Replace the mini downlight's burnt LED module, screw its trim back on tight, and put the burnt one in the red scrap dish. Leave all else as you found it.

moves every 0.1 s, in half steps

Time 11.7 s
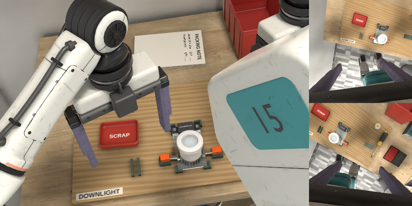C550 R547657382500600500589500546128e614625387 L474651350500600500589500545128e432619298

hold
B500500496
B501500485
B502500471
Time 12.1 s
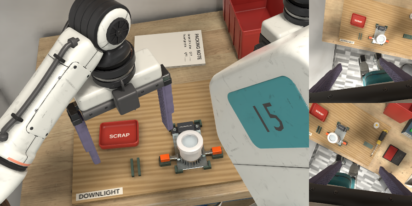C550 R549657382500600500590500544128e615625386 L475651351500600500590500544128e432619300

B503500458
R502500501 L502500501 B504500446
R503500499 L502500501 B504500437
B504500431
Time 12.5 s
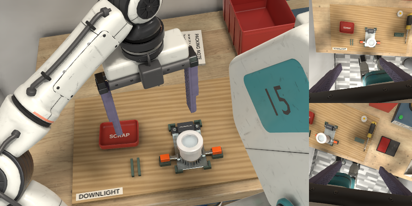C550 R565657381500600500596500527128e629625375 L487651365500600500596500527128e435619319

L502500501 B505499429
B505499429
B505500432
B504500438
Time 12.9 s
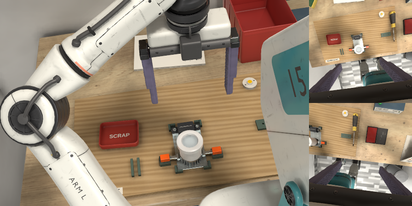C550 R584657376500600500600500506128e646625357 L504651377500600500600500505128e444619344

B503500448
B502500459
B502500472
L498500500 B501500487
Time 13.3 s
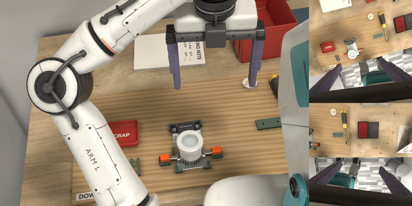C550 R593657372500600500600500495128e653625344 L514651382500600500600500494128e451619358

R498500502 L496500500
hold
hold
L502500500
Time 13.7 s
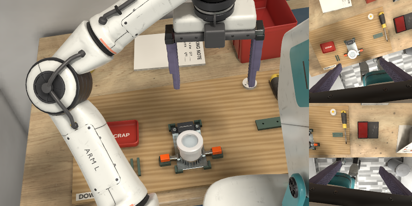C550 R593657372500600500600500495128e653625344 L513651382500600500600500494128e451619358

hold
hold
L496508500500528500460e493496489
L494518499500560500460e486490479
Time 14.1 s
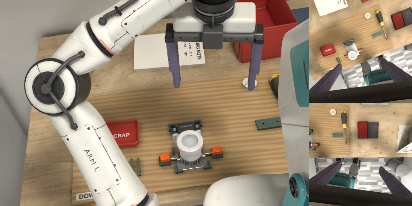C550 R593657372500600500600500495128e653625344 L513652382500600500599500486128e451618358

L490526499500582500460e482496482
L488530501500596500467e480512498
L486532501500604500500e480518504
L486532501500606500500e479522508
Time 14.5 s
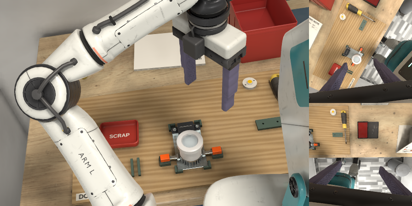C550 R593657372500600500600500495128e653625344 L510659382500600500559500419085e446620356

L488532501500606500500e482520504
L488532501500606500500e482522504
L488532501500606500500e482518502
L486532499500606500500e481524508
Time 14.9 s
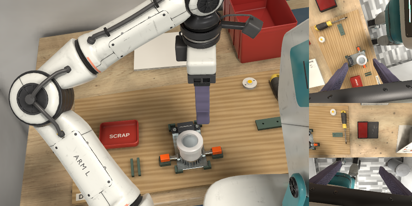C550 R593657372500600500600500495128e653625344 L508666382500600500482500402085e442624357

L486532499500608500500e481524506
L488532501500608500500e484524505
L488532501500606500500e485530509
L488532501500606500500e484526505
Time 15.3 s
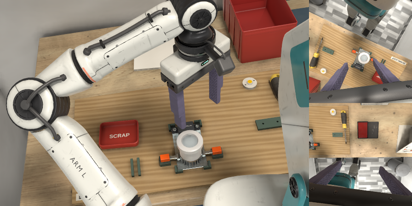C550 R593657372500600500600500495128e653625344 L505673382500600500416500445085e438630359

L486532501500606500500e484520501
L486532501500606500500e484528505
L488532499500606500500e485536511
L488532501500606500500e484524501
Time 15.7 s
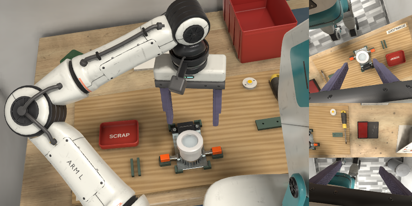C550 R593657372500600500600500495128e653625344 L502681382500600500403500523085e435637360

L488534501500606500500e484520497
L490536499500604500500e486528503
L494540499500596500500e487534507
L496542500500580500500e489534507
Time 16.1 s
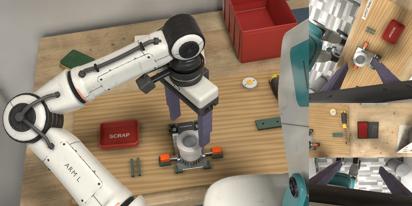C550 R593657372500600500600500495128e653625344 L500689382500600500444500583085e432642360

L498534500498556500500e493526505
L500524500498538500500e499528512
L500518500500526500500e507558529
L500510500500514500500e508556527
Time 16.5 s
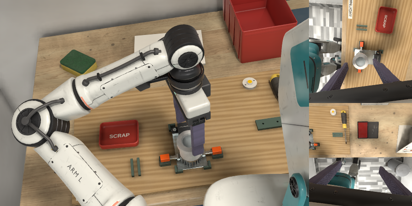C550 R593657372500600500600500495128e653625344 L500694382500600500469500595085e432651364

Le505526512
hold
L500500500500500500500
hold
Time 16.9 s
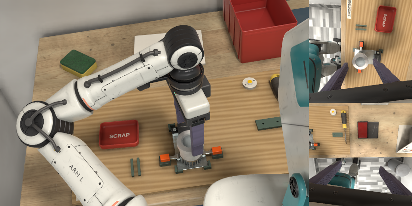C550 R593657372500600500600500495128e653625344 L500694382500600500470500595085e432655365

L500504500500500500495
L500520498
L498542498
L498550500500500500505
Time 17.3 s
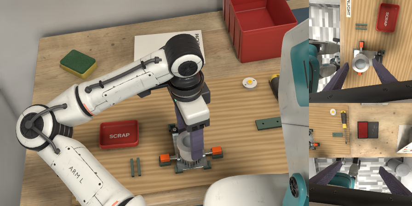C550 R593657372500600500600500495128e653625344 L500700382500600500470500595080e431657365

L500544500
L500526500
hold
hold
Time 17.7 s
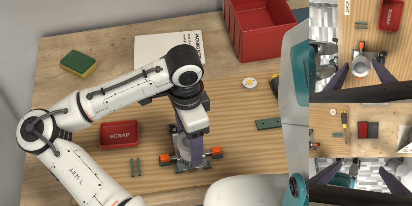C550 R593657372500600500600500495128e653625344 L500705382500600500470500595080e430660365

L502500500500500500460
L502500500500500500460
L500500500500500500460
L500500500500500500490
L500500500500500500490
L500500500500500500490
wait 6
